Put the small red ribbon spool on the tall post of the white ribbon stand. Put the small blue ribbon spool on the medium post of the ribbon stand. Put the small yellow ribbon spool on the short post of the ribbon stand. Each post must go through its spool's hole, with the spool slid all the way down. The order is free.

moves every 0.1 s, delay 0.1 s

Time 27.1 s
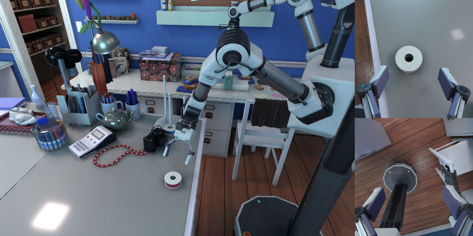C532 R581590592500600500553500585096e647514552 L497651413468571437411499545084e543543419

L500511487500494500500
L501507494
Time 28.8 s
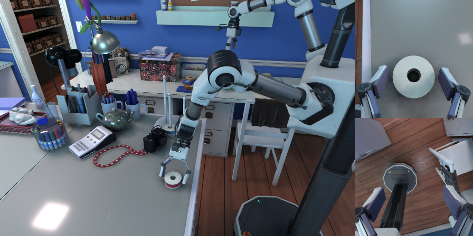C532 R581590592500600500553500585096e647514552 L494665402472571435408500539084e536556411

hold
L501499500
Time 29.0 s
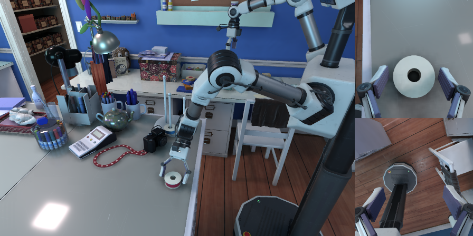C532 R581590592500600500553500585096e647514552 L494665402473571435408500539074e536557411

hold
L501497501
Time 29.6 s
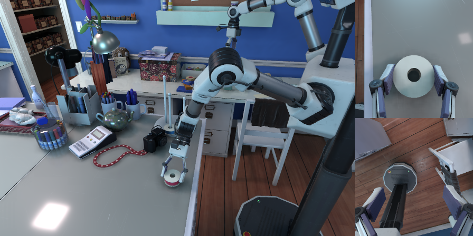C532 R581590592500600500553500585096e647514552 L494661403473571435408500539064e537554411

L495463534499502500500
L493464541499503500500
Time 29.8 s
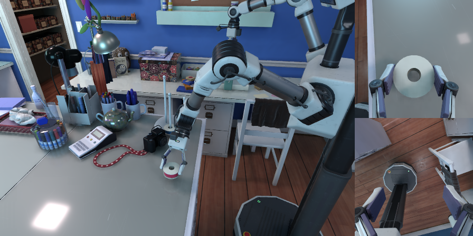C532 R581590592500600500553500585096e647514552 L492651409471570435409500540064e541545418

L493467545499503501500
L494468545500503501500
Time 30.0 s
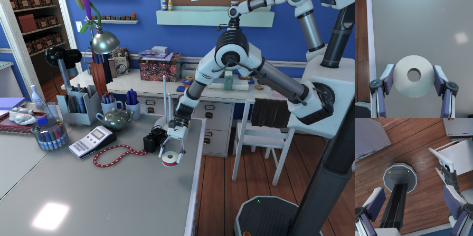C532 R581590592500600500553500585096e647514552 L491646416470570435409500542064e543543423

L496466543500503500500
L497463542500502500500
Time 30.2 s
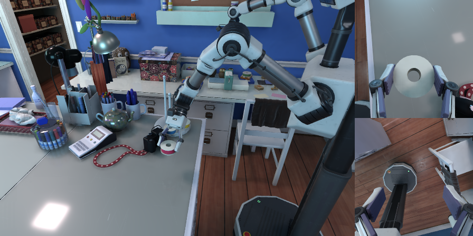C532 R581590592501600500553500585096e647514552 L489638428468569435410500544064e549537437

L497460540
L497459538500501501500
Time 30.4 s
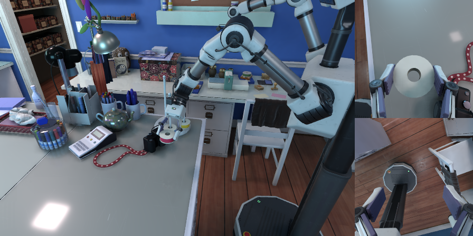C532 R581590592500600500553500585096e647514552 L489632435467569435411500545064e551535441

L496458537500502500500
L496458536
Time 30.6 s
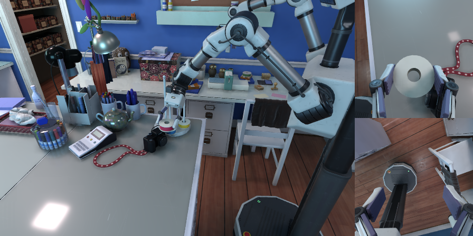C532 R581590592500600500553500585096e647514552 L488621445466569436411500546064e558531450

L495458537500501500500
L494460537
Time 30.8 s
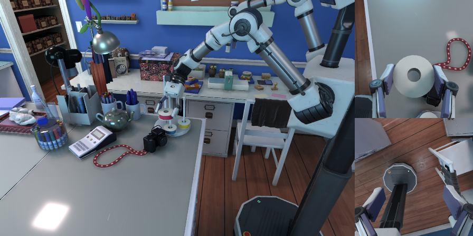C532 R581590592500600500553500585096e647514552 L487612453466569436412500547064e562530455

L493462540500502501500
L492465542
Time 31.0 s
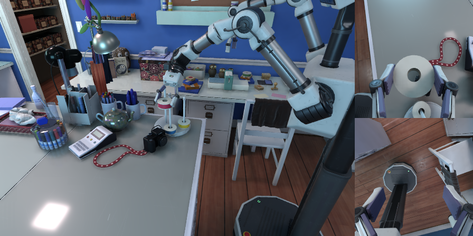C532 R581590592500600500553500585096e647514552 L485606459466569436412500547064e563530457

L493468543500503500500
L495471545500503500500
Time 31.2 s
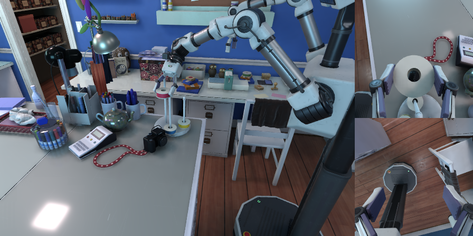C532 R581590592500600500553500585096e647514552 L483597471465569437413500549064e565533465

L498475547500503500500
L500480549501504500500
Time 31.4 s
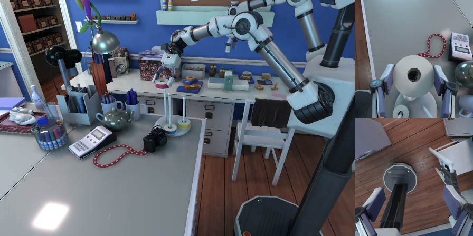C532 R581590592500600500553500585096e647514552 L482591481464569437414501551064e565538471

L502487545502504500500
L503493540501503500500
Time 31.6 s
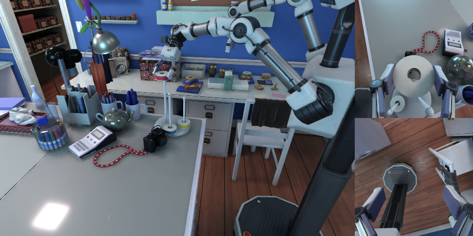C532 R581590592500600500553500585096e647514552 L482587492462570439415500553064e565543476

L503500529501502500500
L503504519
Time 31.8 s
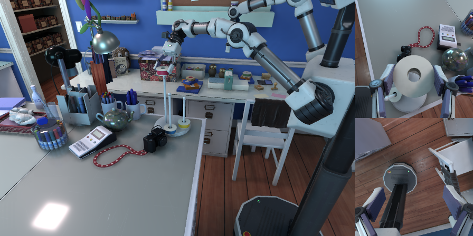C532 R582590593500600500553500585096e647514552 L483586500461570440416500555064e564549480

L502504507
L501502500
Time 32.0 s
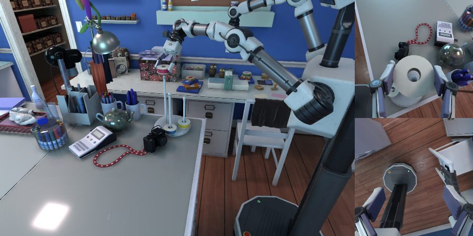C532 R581590593500600500553500585096e647514552 L483587504461571441417500555064e563552482

hold
hold
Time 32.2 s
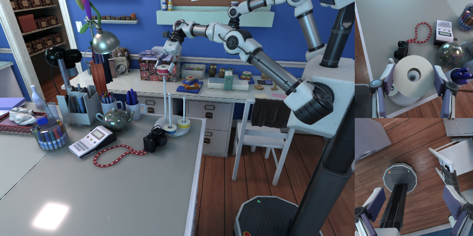C532 R581590593500600500553500585096e647514552 L483587504461571441417500555064e563552482

L502500498
hold
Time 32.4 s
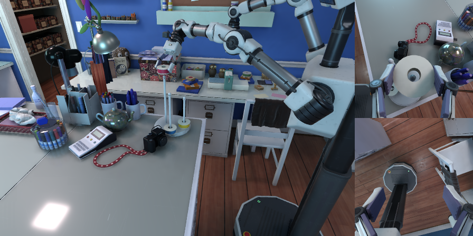C532 R582590592500600500553500585096e647514552 L483587504461571441417500555064e563552482

L502502498
L502506497
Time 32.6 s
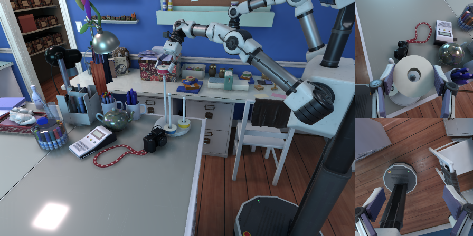C532 R582590592500600500553500585096e647514552 L483587504461571441417500555064e563553482

L502508496
L502508497
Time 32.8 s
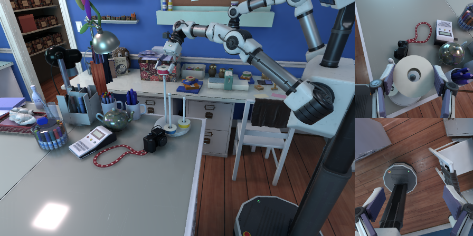C532 R581590593500600500553500585096e647514552 L483589504461570441417500555064e563552482

L502509498
L501510498
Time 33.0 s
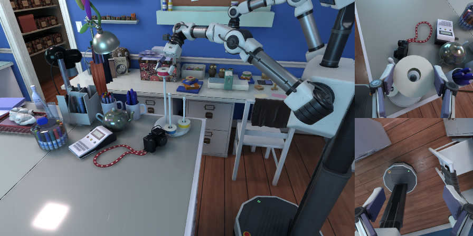C532 R581590592500600500553500585096e647514552 L483590504461570441417500555064e563552482

L501512498
L501513498
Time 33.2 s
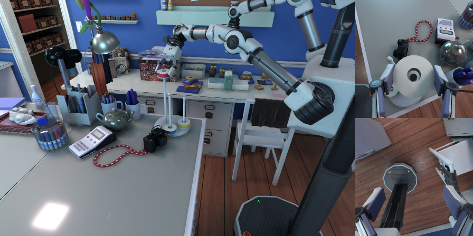C532 R582590592500600500553500585096e647514552 L483593504461570441417500555064e563552482

L502516498
L502518498
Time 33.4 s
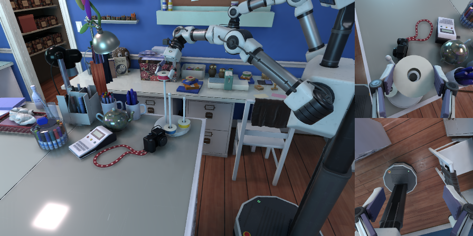C532 R581590593500600500553500585096e647514552 L483596504461570441417500555064e563552482

L502521498
L502526498
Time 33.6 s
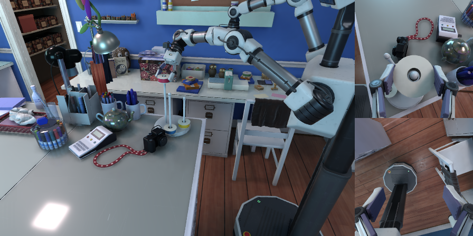C532 R581590592500600500553500585096e647514552 L483601503461570441417500555064e563553483

L501535499
L501544499
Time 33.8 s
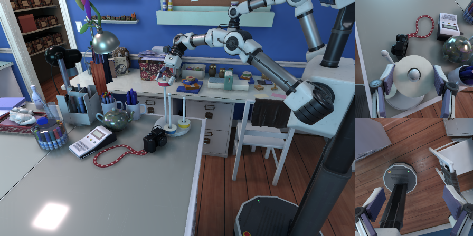C532 R582590592500600500553500585096e647514552 L483607503461570441417500555064e563555483

L501549499
L501552498
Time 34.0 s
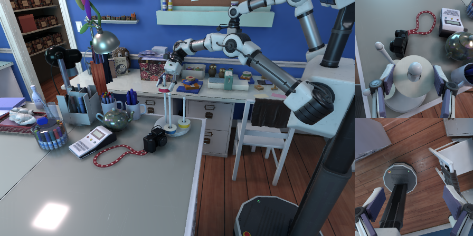C532 R582590593500600500553500585096e647514552 L483617504461570441416500555064e561559485

L501551498
L502552498501501500500
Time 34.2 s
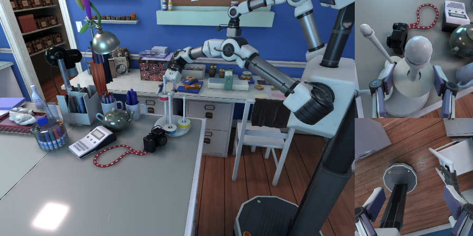C532 R581590593500600500553500585096e647514552 L483628503461570441416500555064e560564486

L502552499
L501551499
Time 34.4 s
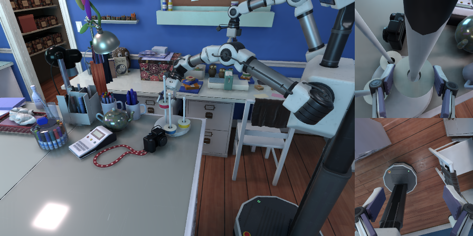C532 R581590593500600500553500585096e647514552 L483639503461570441417500555064e558570487

L501545499
L501534498
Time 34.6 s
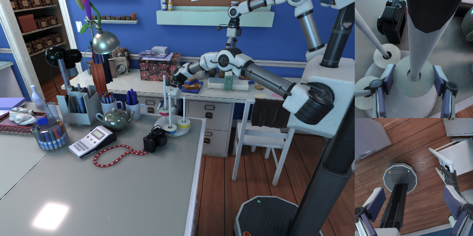C532 R582590592500600500553500585096e647514552 L483648503461571441417500555064e557574487

L501522499
L502513499
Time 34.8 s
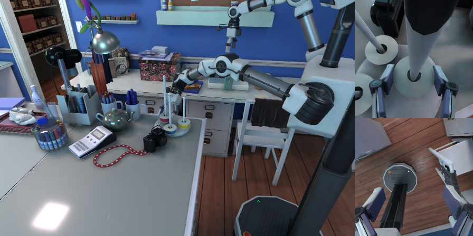C532 R581590593500600500553500585096e647514552 L483657503461571441417500556064e556581488

L502506498500500500511
hold
